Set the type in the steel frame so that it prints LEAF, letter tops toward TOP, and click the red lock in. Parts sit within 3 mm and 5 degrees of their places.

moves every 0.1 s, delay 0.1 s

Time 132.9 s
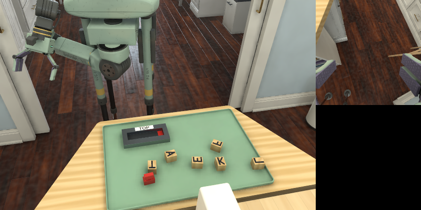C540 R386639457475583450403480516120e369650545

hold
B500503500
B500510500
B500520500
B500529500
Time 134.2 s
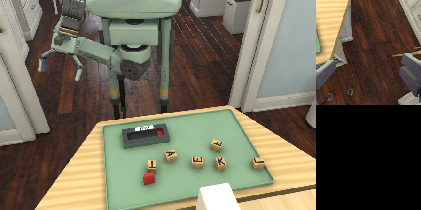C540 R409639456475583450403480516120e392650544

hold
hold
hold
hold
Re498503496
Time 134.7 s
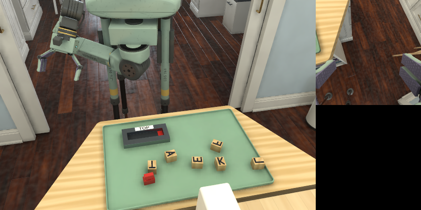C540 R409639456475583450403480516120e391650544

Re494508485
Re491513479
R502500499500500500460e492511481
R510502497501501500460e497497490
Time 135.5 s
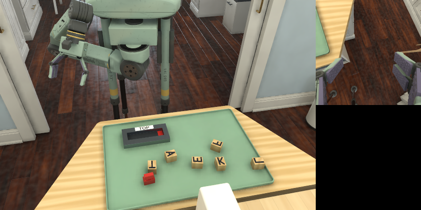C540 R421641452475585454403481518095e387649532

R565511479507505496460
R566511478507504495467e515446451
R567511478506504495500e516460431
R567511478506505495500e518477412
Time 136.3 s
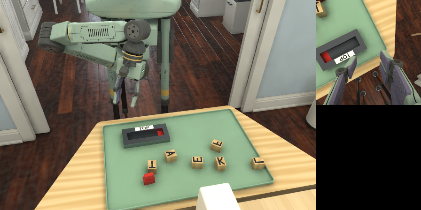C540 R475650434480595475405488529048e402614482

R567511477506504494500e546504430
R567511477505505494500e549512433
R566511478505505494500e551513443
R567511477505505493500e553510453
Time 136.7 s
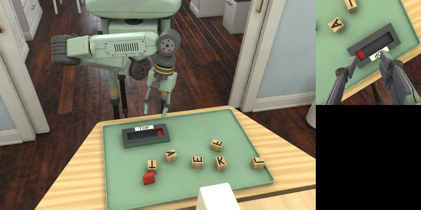C540 R503655425485598485407491535048e422613455

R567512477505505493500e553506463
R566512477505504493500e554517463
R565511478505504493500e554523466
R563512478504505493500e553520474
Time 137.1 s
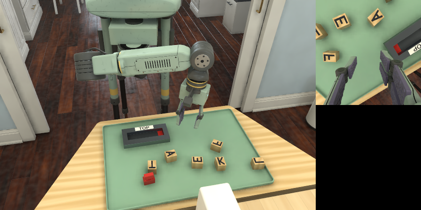C540 R530659416492600494409495541048e445617437

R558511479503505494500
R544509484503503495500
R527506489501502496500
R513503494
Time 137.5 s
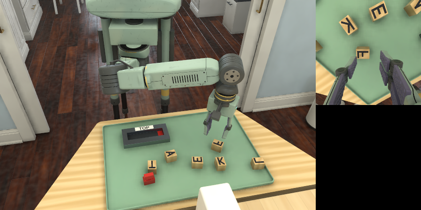C540 R552664409498600500411498546048e466623429

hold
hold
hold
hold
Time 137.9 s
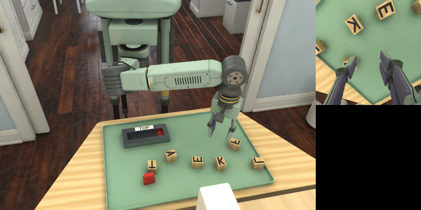C540 R553664408500600500412500547048e468624428

hold
R513496502494500503500
R527493504488500507500
R545495508480500511500
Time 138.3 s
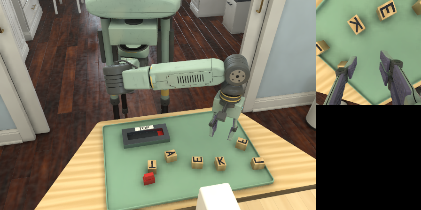C540 R557663409497600494412500547048e469623429

R550500508476501513500
R539501506481501510500
R520501503489500505500
hold
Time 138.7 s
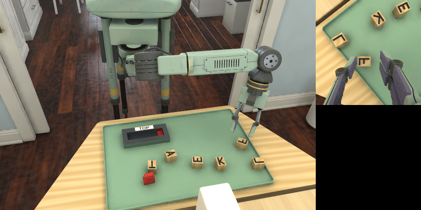C540 R574663411482593469412499548048e493615435

hold
hold
hold
R504512500
R507524501500501500500
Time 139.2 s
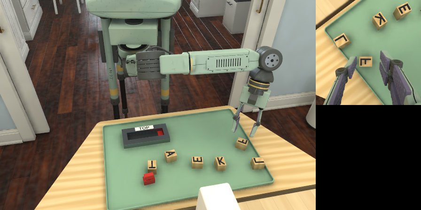C540 R574663411482593467412500547048e495615436

R506528501
R503523500
R500516500
R500512500
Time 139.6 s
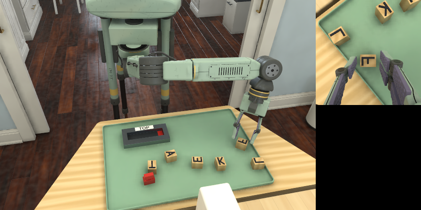C540 R576672412482593467412500548048e497619434

R500507500
hold
hold
hold
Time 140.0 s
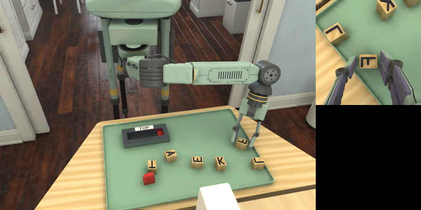C540 R576676412482593467412500548048e497620433

R500500500500500500460
R500500500500500500460
R500500500500500500460
R500500500500500500460
R500500500500500500464
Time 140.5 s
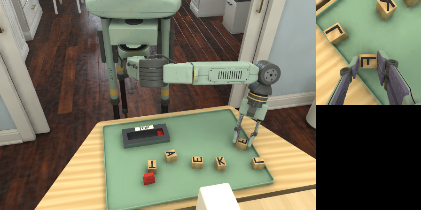C540 R576676412482593467412500548036e497620433

hold
hold
hold
R498491500500499500500
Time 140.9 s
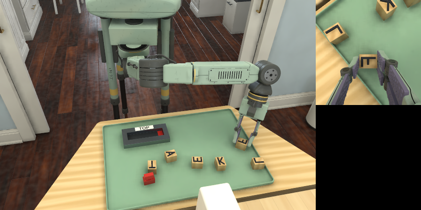C540 R576676412482593467412500548035e497620433

R496477500500497500500
R485472502500490500500e479495497
R468479504500479500500e455503489
R450490504500468500500e427506488
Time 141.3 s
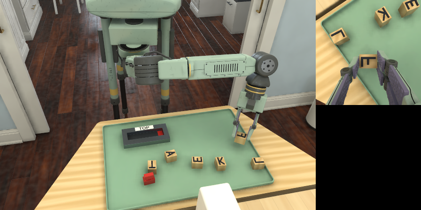C540 R572667412485593465408500539035e493618433

R435496505501459500500e406510494
R429499507501454501500e396521501
R427501507501452501500e396535509
R426501506501451501500e398544520
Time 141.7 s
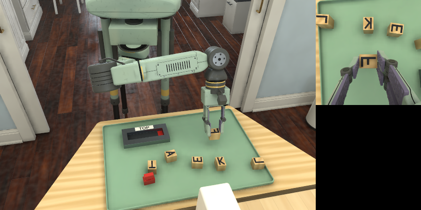C540 R546666415508592462402500481035e457623431

R425501506501451501500e405551530
R427501506500452501500
R428501505500452501500
R428502505501451501500
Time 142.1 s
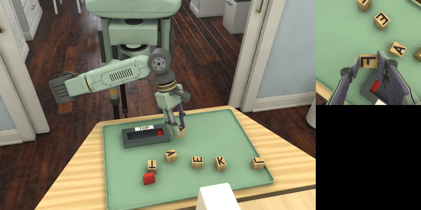C540 R515666417530592475437499422035e419643442

R429505505501451501500e467550532
R434507504501455501500
R443508504501461500500e472500537
R458507503501470500500
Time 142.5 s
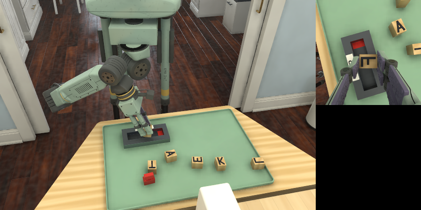C540 R487667419538592499498500400035e403665455

R476504502500484501500
R492503500500494501500
R498502500500498501500
hold
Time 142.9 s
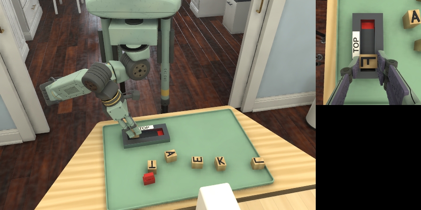C540 R478669419537593507519500402035e398663463

hold
hold
R496501499
R492501498
R493502498
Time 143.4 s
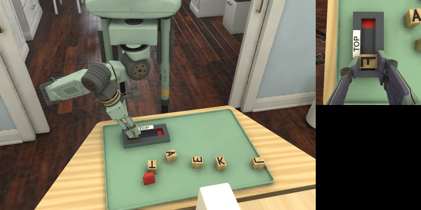C540 R477670419537593507520500402035e397663463

R497504499
R499506500
R499508500
R499509500
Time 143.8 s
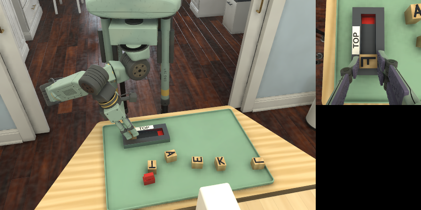C540 R476671419537593507519500402035e397665464

R499509500
R499505500
R498502499
hold
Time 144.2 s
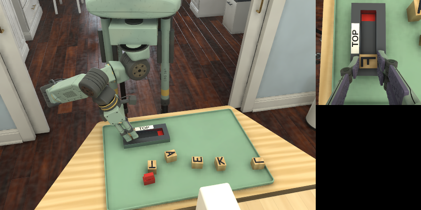C540 R475674419537593507520500402035e396667465

Re488464521
hold
hold
R499502499500500500513
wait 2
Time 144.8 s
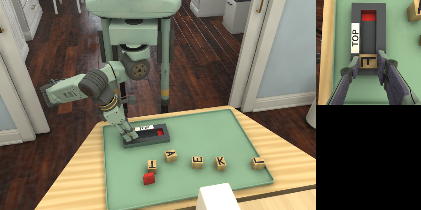C540 R475674419537593507520499402035e396667465

hold
R500501500
hold
R501493500501501500500
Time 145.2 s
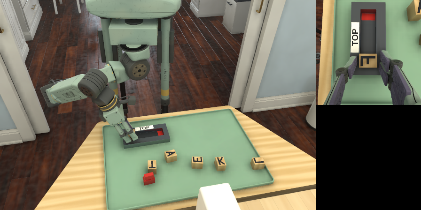C540 R475674419537593507520499402048e396668465

R503480498501503500500
R509476494500511500500
R519484488500522501500e494437517
R530494481500534501500e497434516
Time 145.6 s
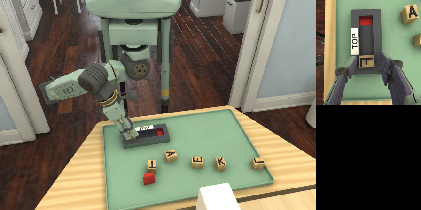C540 R476668418538593505513500401048e397662464

R538498476500544501500e509444502
R545501472500549500500e520454487
R547502470500552501500
R547503472500551501500e539455471
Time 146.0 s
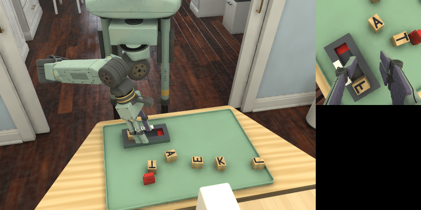C540 R491666408532593485458501409048e400637465

R545503472499549500500e545479457
R538503476499541499500e543500454
R527502483499529500500e534507464
R516501490499517500500e521507478
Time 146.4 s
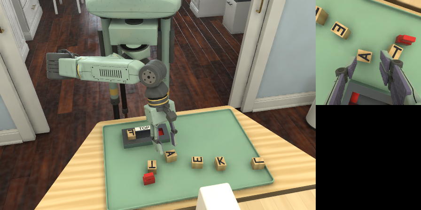C540 R509668397515594469410500456048e417626450

R506501496500507500500
hold
hold
R500500500499500500500
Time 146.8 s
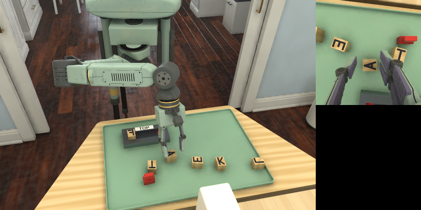C540 R513668395510594467405500470048e423628444

hold
hold
R498504500
R496508500
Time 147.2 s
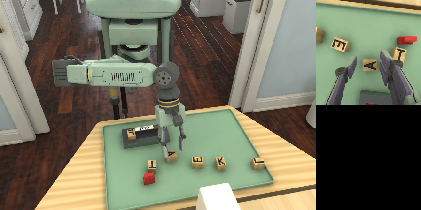C540 R513668395510594466405500470048e423628444

R497514500
R499517500
R500516500
R500512501
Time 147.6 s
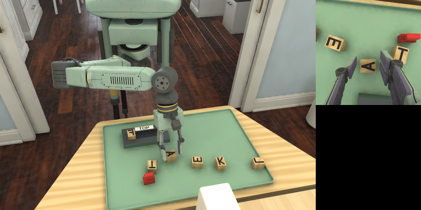C540 R512673395510594467405500470048e421630444

R500506500
R501502500
hold
hold
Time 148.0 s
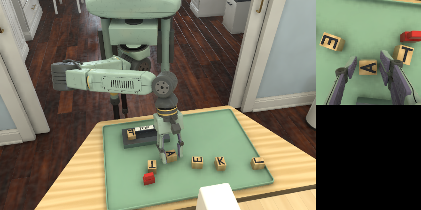C540 R512676395510594466405500470048e421631444

R500500500501501500460
R500500500501501500460
R500500500500500500460
R499500500499500500460
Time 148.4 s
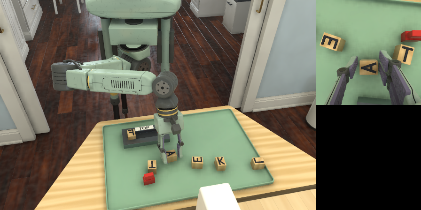C540 R512676395510594467404500471041e421631444

hold
R500500500500500500500
hold
hold
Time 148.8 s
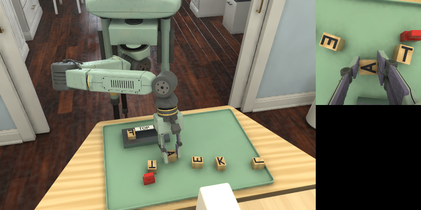C540 R512676395510594467404500471035e421631444

R500498500
R499486501500498500500
R497475503500494500500
R490478510500484500500
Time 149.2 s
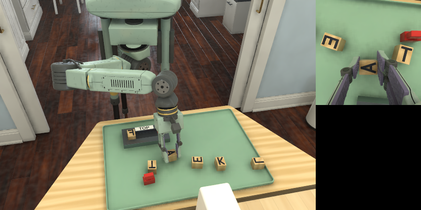C540 R512674395510594467405500470035e421630444

R483488517500472500500
R476497524500461500500
R472500529501453500500e467546517
R470502532501450500500
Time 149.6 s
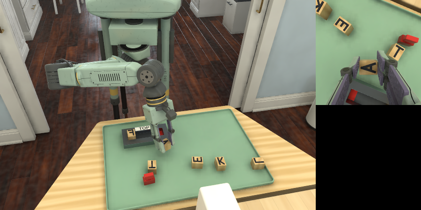C540 R505668402521594472422499438035e412636450

R469503532501448500500
R470503531501451500500
R472504529501454501500e488517514
R479503522501465501500e488496517
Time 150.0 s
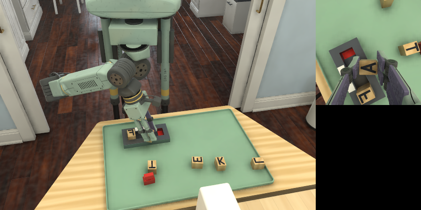C540 R493669415535593493482499402035e402655457

R486501515501477500500e491488515
R493501507501489500500e496491508
R497501502500496500500e499496503
Re500500500
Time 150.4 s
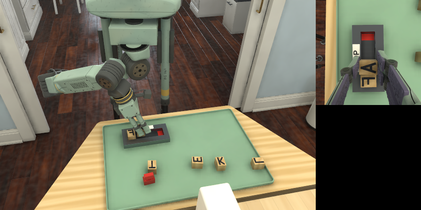C540 R486669421535593507519500402035e398653463

hold
R500501500500500501500
R499503500
R499505499500500502500
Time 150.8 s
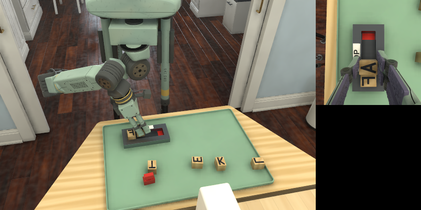C540 R486670421535594507519500402035e398653463

R498507499
R499508500
R499509500
R499508500
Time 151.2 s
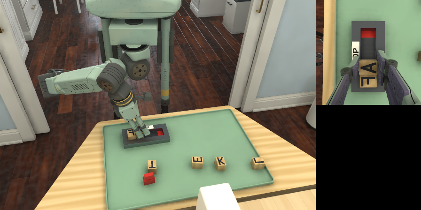C540 R486672421533594507519500402035e398654463

R498505500
R497502500
hold
hold
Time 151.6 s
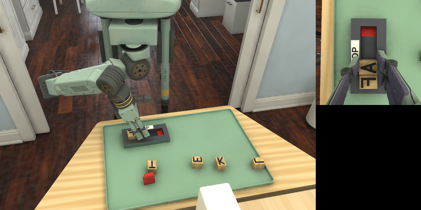C540 R485674421533594506520500402035e397655464

R499502499
hold
R499502499500500500513
hold
hold
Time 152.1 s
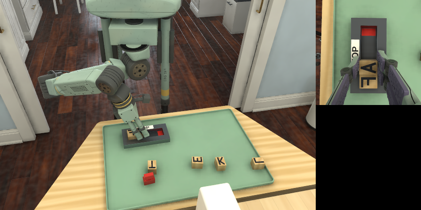C540 R485674421533594506520499402036e397655464

R500502500501501501500
hold
R500501500
R500499499
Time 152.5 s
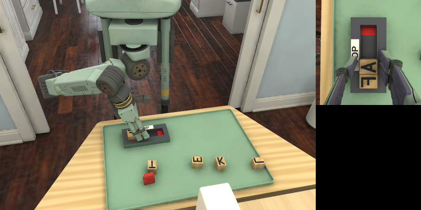C540 R485674421533594506519500402047e397655464

R501487499500502500500
R505474497500505500500
R515475491500515499500
R526487483500527499500
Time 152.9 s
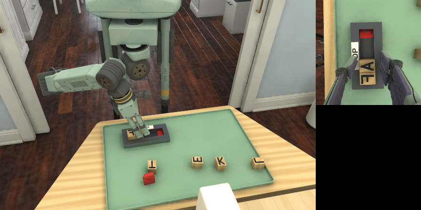C540 R486668420533594504514500401048e398651463

R536497475500539499500
R544499471500547499500
R548500469499550499500
R548500469499550499500e539466471
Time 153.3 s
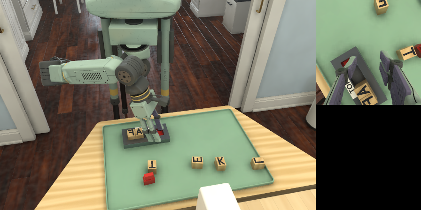C540 R502666410531594486458500409048e404637459

R548501468498550499500e548487457
R549503467498550498500e559498450
R548505468498549499500e567500453
R544505471498545500500e567492465
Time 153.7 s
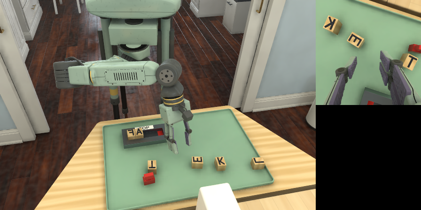C540 R522667396515594468409500459048e424628443

R534504478498535500500
R523502485498524500500
R510501493498511499500
R504501497499504499500
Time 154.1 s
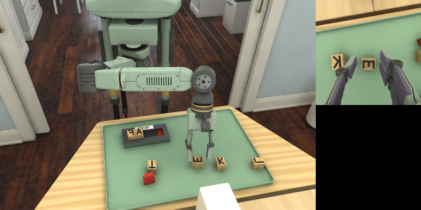C540 R534668388499593464400500502048e447625433

hold
hold
R498502501
R496505501
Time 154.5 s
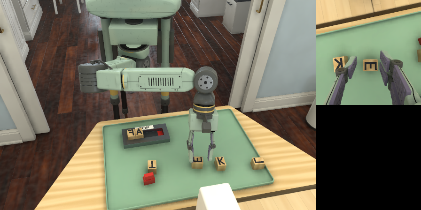C540 R534668388499593463400500503048e448624432

R496512500
R498517500
R500516500
R500512500
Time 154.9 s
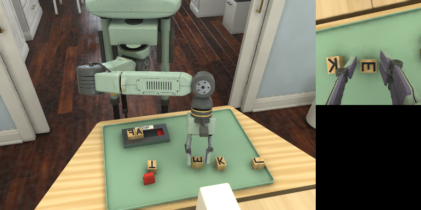C540 R533673388499593463400500503048e446626432

R500507500
hold
hold
R500500500500500501460
R500500500500500501460
